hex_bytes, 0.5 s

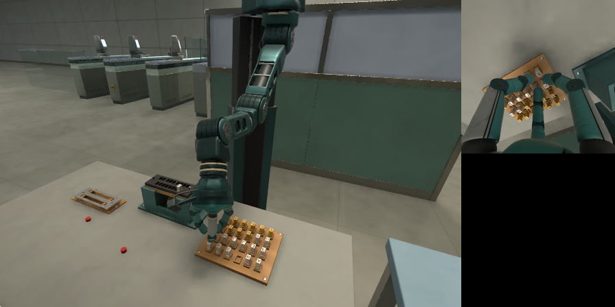R -41 413 419, -6 100 3, -9 -4 99, 19, tips 0 -17 153, 15 9 153, -16 9 153. Base. Camera 486, 1 43 90, 100 -2 0

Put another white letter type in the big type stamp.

7F07F7950800800800DE8800800800800800800800800800800800800
